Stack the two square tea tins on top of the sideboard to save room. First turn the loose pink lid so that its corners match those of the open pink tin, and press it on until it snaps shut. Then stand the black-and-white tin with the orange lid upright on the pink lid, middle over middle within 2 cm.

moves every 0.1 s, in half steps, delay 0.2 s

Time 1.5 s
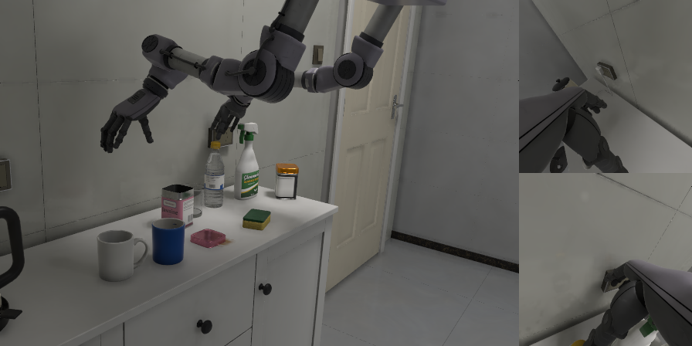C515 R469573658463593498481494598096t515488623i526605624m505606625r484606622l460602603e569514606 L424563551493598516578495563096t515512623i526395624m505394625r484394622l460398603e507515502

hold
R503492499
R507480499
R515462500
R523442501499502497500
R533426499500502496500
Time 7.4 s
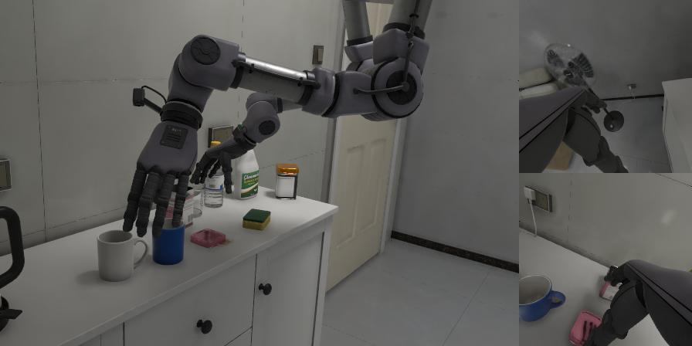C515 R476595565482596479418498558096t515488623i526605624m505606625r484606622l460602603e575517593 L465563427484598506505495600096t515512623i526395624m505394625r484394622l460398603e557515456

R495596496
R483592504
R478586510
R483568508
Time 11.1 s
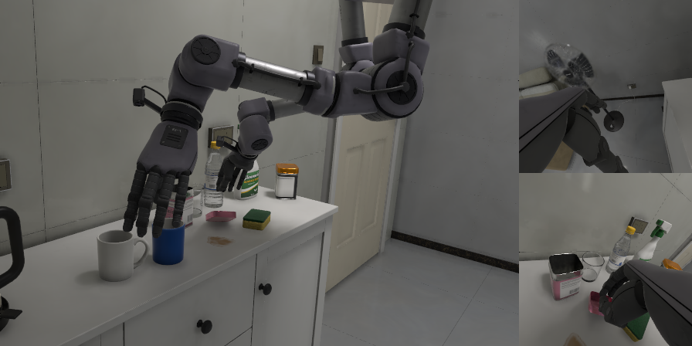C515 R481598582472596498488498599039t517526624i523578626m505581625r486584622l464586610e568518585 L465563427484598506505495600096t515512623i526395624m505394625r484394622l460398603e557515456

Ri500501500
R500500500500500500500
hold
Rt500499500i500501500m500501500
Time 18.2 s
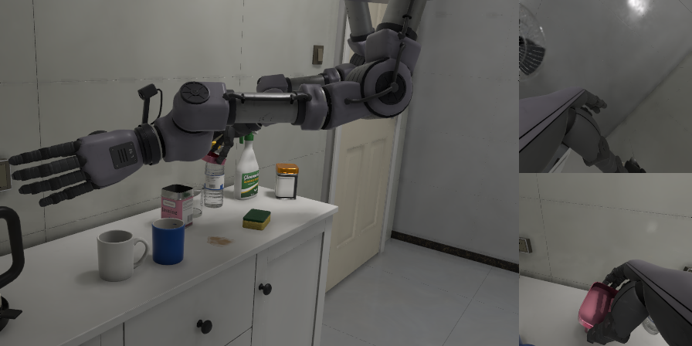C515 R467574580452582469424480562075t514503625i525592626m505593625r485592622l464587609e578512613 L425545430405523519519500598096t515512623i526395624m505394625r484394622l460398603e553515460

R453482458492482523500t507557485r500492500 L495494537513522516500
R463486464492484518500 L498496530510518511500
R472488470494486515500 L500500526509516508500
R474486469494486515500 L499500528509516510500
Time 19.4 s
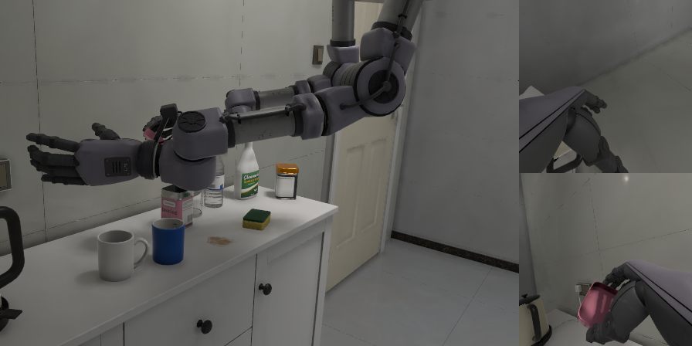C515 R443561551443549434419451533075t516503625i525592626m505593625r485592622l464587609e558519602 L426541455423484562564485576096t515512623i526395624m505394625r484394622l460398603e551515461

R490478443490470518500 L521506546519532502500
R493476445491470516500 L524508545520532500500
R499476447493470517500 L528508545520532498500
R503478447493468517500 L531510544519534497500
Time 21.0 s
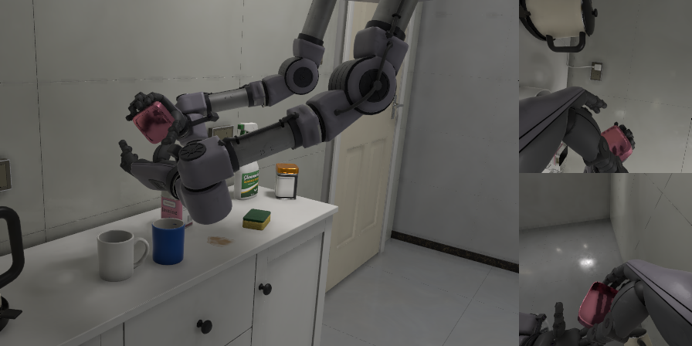C515 R452542510510517402441422480075t515503625i525592626m505593625r485592622l464587609e527518586 L453547488485447583587452485096t515512623i526395624m505394625r484394622l460398603e547514463

R509496493498490504500 L502500501
R504498495499494502500
hold
hold
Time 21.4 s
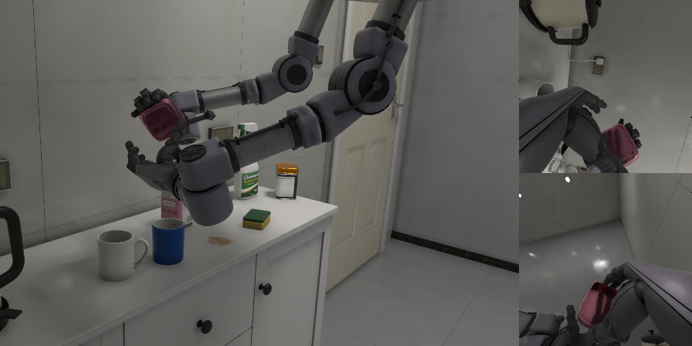C515 R456540508520516403445420475075t515503625i525592626m505593625r485592622l464587609e524517584 L454547489486446583586451483096t515512623i526395624m505394625r484394622l460398603e548515463

hold
L500496511
L500490526
L499484543502500501500
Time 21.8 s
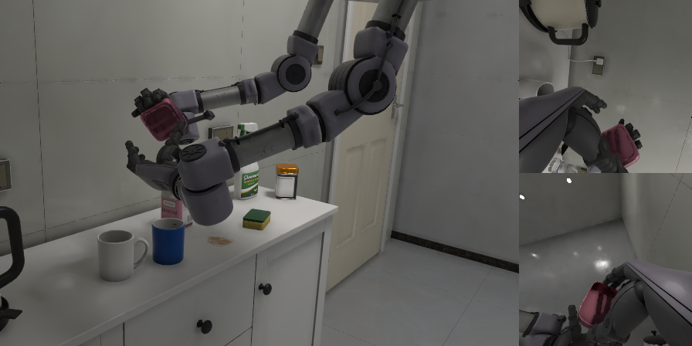C515 R456540508521516404446420475075t515503625i525592626m505593625r485592622l464587609e523517584 L454547489486446583586451483096t515512623i526395624m505394625r484394622l460398603e548515464

Rr500491500 L500482550
Rr500491500 L499482548
Rr500492500 L500486539
R500500500r500492500 L501488529
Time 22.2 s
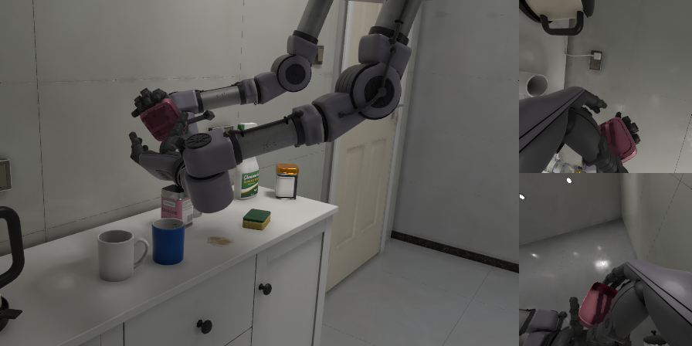C515 R456540508521516404446420475075t515503625i525592626m505593625r485592622l464587609e523517584 L454543499486446583586452483096t515512623i526395624m505394625r484394622l460398603e552517470

Rt506557485r500492500 L500490520
Rr500491500 L502496512
Rr499491500
Rr499492500
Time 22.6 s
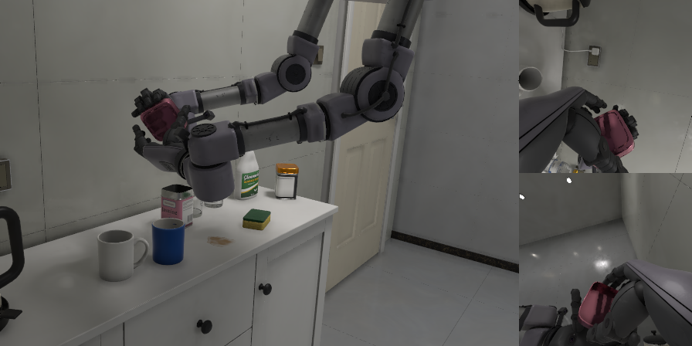C515 R456540508521516404446420475075t515503625i525592626m505593625r485592622l464587609e523517584 L454541504486446583586452483096t515512623i526395624m505394625r484394622l460398603e555518474

Rr499492500 L498500499t500499501i500501501m500502500r500502500l500501501
Rt505557485r499492500 Lt500495501i500505501m500505500r500505500l501504502
Rr499491500 Lt500492501i499508501m500508500r501508500l501506503
Rr499491500 Lt500490501i499509500m500510500r501510500l502507503
Rr499492500 Lt500490500i500506499m500511500r501511500l501506503
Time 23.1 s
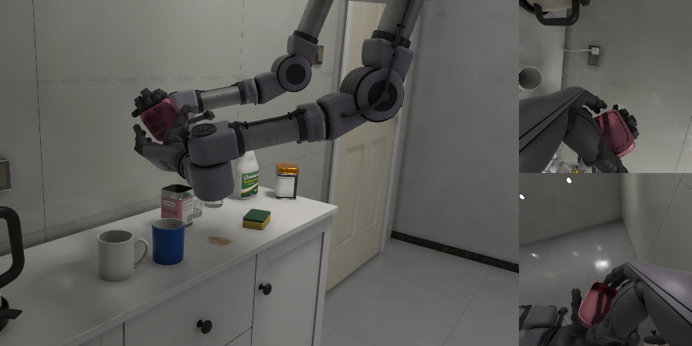C515 R456540508521516404446420475075t515503625i525592626m505593625r485592622l464587609e523517584 L454541504486446583586452483096t515510624i526397625m505396625r484396622l461400604e554518474

Rr499492500 Lt500489500i500495498m500511500r501511500l501506502
Rr499492500 Li501490499m500511500r501511500l501506502
Rr499491501 Lt500479501i499509501m500505500r500502500l501503501
Rr499491501 Lt502457495i498526501m500511499r500505500
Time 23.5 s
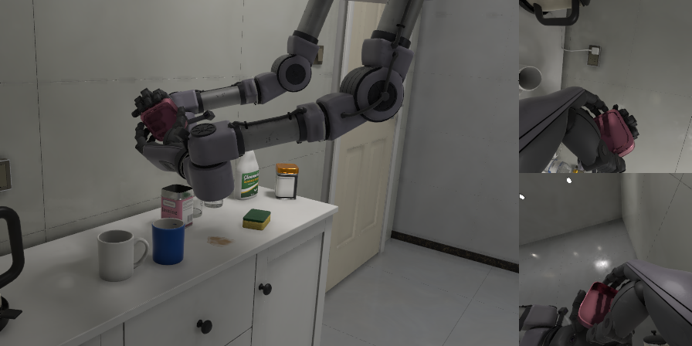C515 R456540508521516404446420475075t515503625i525592626m505593625r485592622l464587609e524517584 L454541504486446583586452483079t515500624i525405626m505407625r485408622l462407608e554518474

Rr499492500 L500500500501502498500t504440486i497535499m500516498r500507500
Rr499493500 L500500500i498528498m500518498r501509500
Rr499493500 L500500500500500500500t505442484i498529498m500519498l500501501
Rr499492500 Li498529498
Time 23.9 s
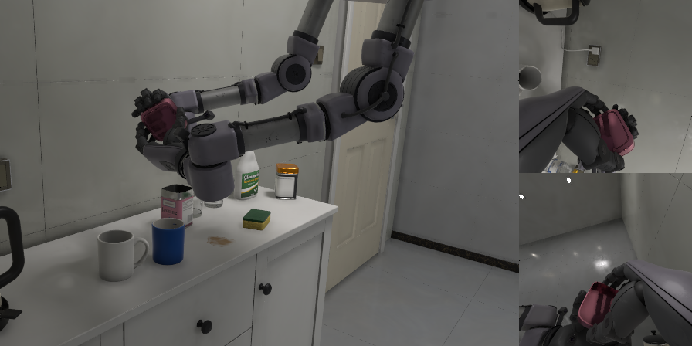C515 R456540508521516404446420475075t515503625i525592626m505593625r485592622l464587609e523517584 L454541504486445583585451482075t514497625i525407626m505407625r485408622l463410609e554518474

Rr499492500 Li498529498
Rr499492500 Li498529498
Rt503544493i499476499m500486499r499494500
Rt501515500i500492500m500495500r500498500
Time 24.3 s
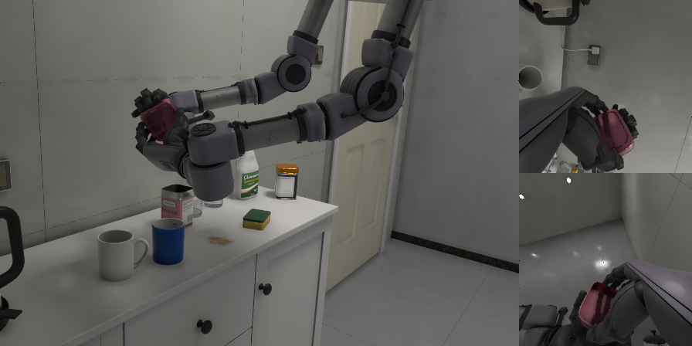C515 R456540508521516404446420475075t515502625i525592626m505593625r485592622l464587609e523517584 L454541504486445583586452482075t514496625i525407626m505407625r485408622l464413610e554518474

Rt500499500i500501500m500501500r500501500
Rl500501500
Ri500501500m500501500r500501500
Rt500501500i500501500m500501500r500501500l500502500
Rt500499500i500503500m500503500r500503500l499503499
Rt500493500i501507500m500506500r499507500l498507497 Lt507443484i498530498
Rt501491499i501507500m500506500r499507500l498508497
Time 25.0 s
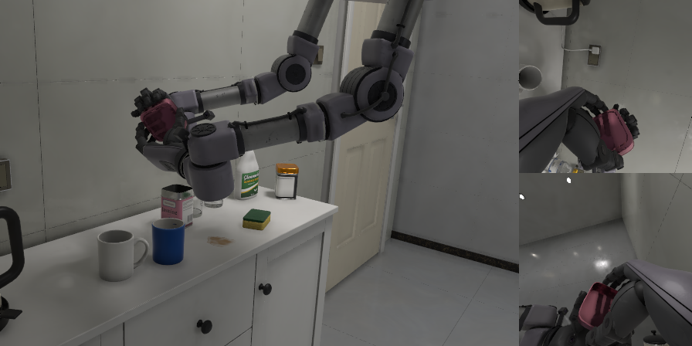C515 R456540508521516404446420475080t515499624i525595626m505595625r485593622l463589609e523517584 L454541504486445583586451482075t514496625i525407626m505406625r485408622l464413610e554518474

Rt501494500i500504500l498508497
Rt500499500i500499500r500502500
Ri500499500
hold
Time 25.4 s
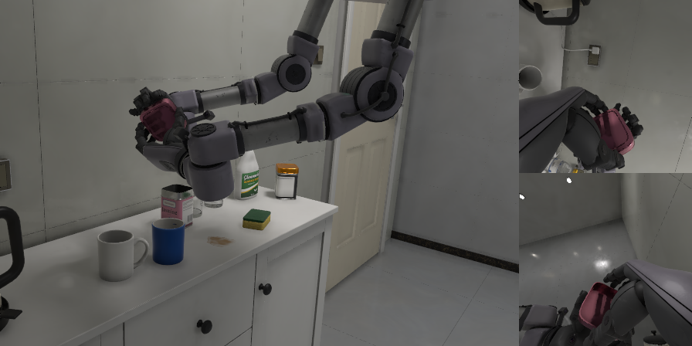C515 R456540508521516404446420475095t515492624i526602625m505601625r484600622l462595607e524517584 L454541504486445583586451482075t516496625i525406626m505406625r485408622l464413610e554518474

hold
R500496515t500497499i500504499m500504500r500504500l499505498
R500492535500502500500t500496499i500504499m500505500r500505500l499506497
R500492559506504501500 Lt504444484
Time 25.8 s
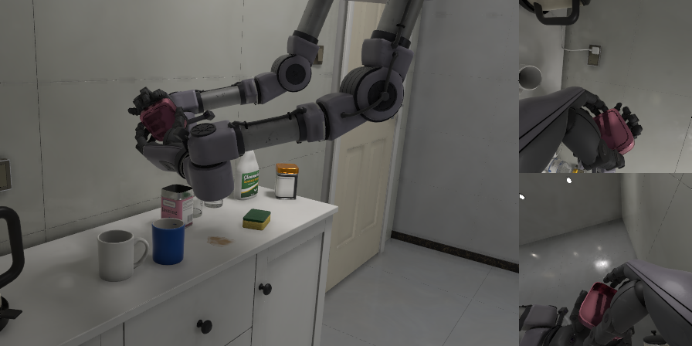C515 R456540508521516404446420475094t515492624i525601625m505601625r484601622l461597606e524517585 L454541504486445583586451482075t516496625i525406626m505406625r485408622l464413610e554518474

R504494576513504501500
R512504584521506502500 L501506498496500500500
R518514580528510506500 L500514496491498500500
R522516570532510507500 L501524492482498501500
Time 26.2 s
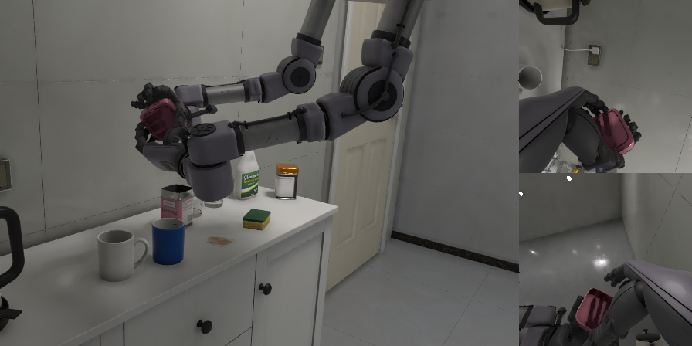C515 R456539522518523404446421471096t515488623i526605625m505606625r484606622l460602603e531519597 L454541504486446583586451482075t516496625i525406626m505406625r485408622l464413610e554518474

R522516564533510510500 L501532487475498502500
R521512557534512513500 L500540480470496504500
R523508552533512514500 L501546477465496505500
R523498547532512516500 L504548476462498503500
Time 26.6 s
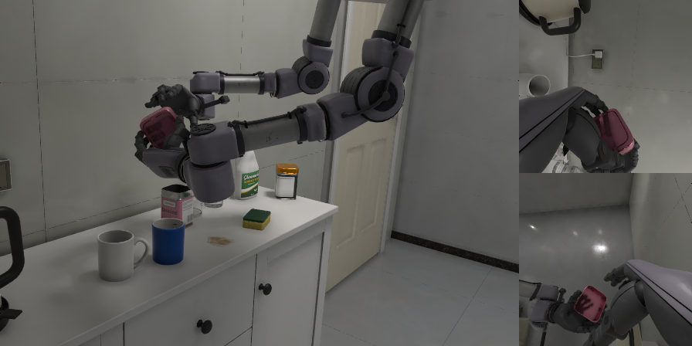C515 R460543537509546412447427456096t515488623i526605625m505606625r484606622l460602603e543518612 L454548502486458590587451491075t516496625i525406626m505406625r485408622l464413610e554518472

R523490547531514518500 L504548471462498503500
R522480540526514520500 L503546468463498504500
R523474536525512522500 L503546464461498505500
R519470528521508522500 L503544462461500505500
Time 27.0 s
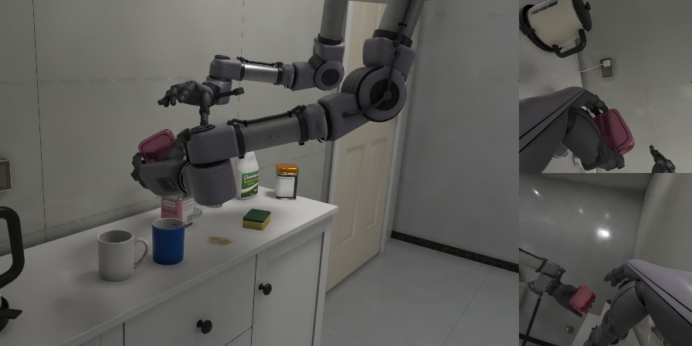C515 R464543548494566425451433445096t515488623i526605625m505606625r484606622l460602603e555514623 L455559496485483597588453506075t516496625i525406626m505406625r485408622l464413610e554518470

R514472519514506517500 L506542461461500505500
R508478512508504512500 L505540459461502505500
R508486508504504506500 L506540457461502505500
R504494502501502503500 L505538454463502506500
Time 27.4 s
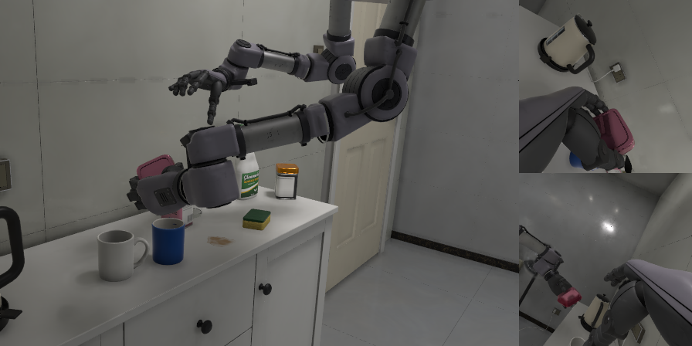C515 R467537554480574435457434438096t515488623i526605625m505606625r484606622l460602603e561510630 L456569488485511598590460518075t516496625i525406626m505406625r485408622l464413610e555518468

L506536450463504506500
L507532449461504505500
L505528448461504505500
L507528449462506503500
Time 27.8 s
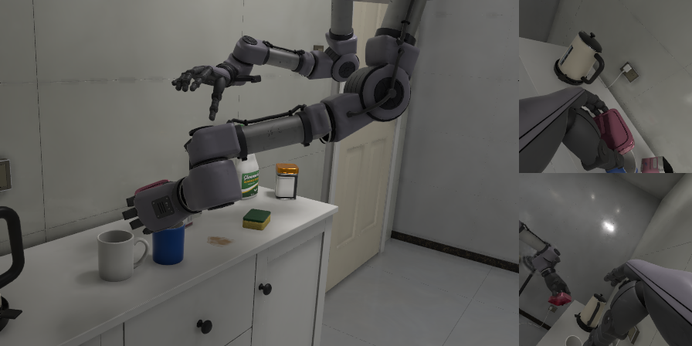C515 R468536555478574437458434438096t515488623i526605625m505606625r484606622l460602603e562509630 L457578478486538592592470526075t516496625i525406626m505406625r485408622l464413610e555517466

L505526448463506504500
L507522444461506505500
L508520442461506505500
L508518442463508504500
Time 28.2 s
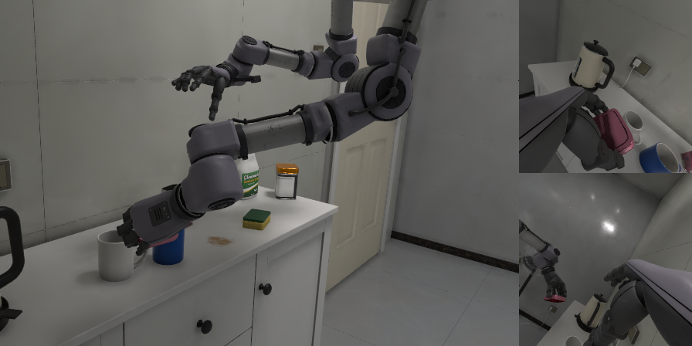C515 R468536555478574436458434438096t515488623i526605625m505606625r484606622l460602603e562509630 L459585466488561578594481529075t516496625i525406626m505406625r485408622l464413610e555517464

L506516441464508502500t503444484i498531498
L504510441462508503500
L505508439462510503500
L506506441464510502500
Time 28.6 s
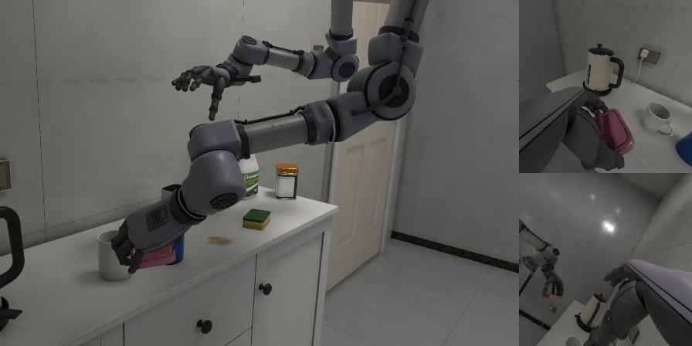C515 R468536555478574436458434438096t515488623i526605625m505606625r484606622l460602603e562509630 L460589452490580559596491528075t515496625i525406626m505406625r485408622l464413610e556516462

L506504441464510502500
L505502452469508502500
L503500462476506500500
L502500475485504500500t506444485i498530498m500520497r500510500
